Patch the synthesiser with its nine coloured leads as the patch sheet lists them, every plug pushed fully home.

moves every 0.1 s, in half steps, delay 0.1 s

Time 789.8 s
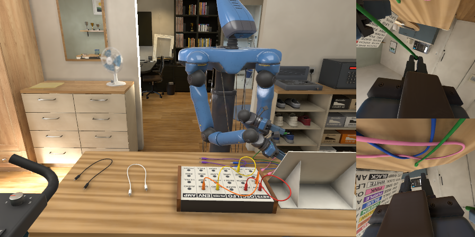C521 R640658510584551482522499598028e544654580 L643631541586524455544512589010e640659616

R554540499498526499500
R527530497498510499500
R508520495
R503512499500500500472
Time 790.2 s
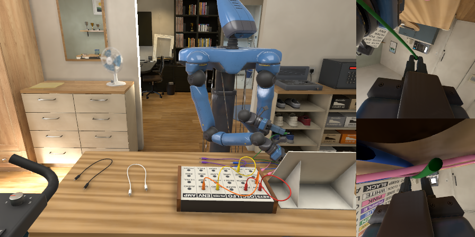C521 R650666510580551469536500593028e548654584 L643631541586524455544512589010e640659616

hold
R502504501500500500500
hold
R500504500
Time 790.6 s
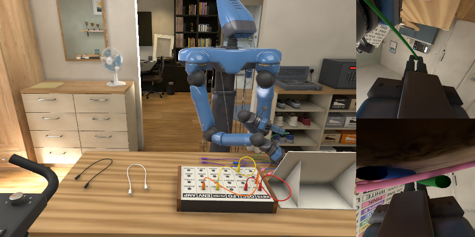C521 R650666510581550469536500593010e548654584 L643631541586524455544512589010e640659616

hold
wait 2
R500500500 L500496500
R500490500e500486500 L500486500e502486501
R500474500e500470500 L500472500e501470503
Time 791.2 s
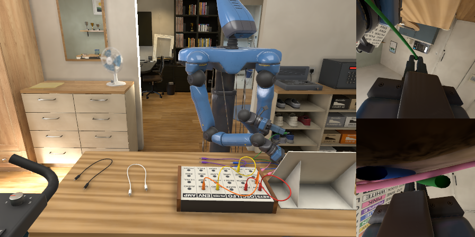C521 R650666510581550469536500593010e548654584 L643631541586524455544512589010e640659616

R500458500e500460500 L499460502e502460501
R500450500e501458498 L499450502e497460497
R500446500e501458498 L500448500e495460496
R500454500e500460500 L500454500e498460499
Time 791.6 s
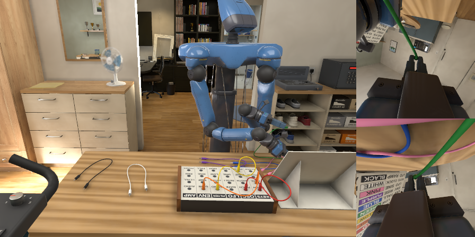C521 R650657510581550469536500593010e548646583 L643621541586525454544512589010e640652615

R500460500e500460500 L500460500e502460501
R499462502e500460500 L500462500e501460503
R499462502e499460502 L500462500e503460503
R500460500e500460500 L500460500e502458501
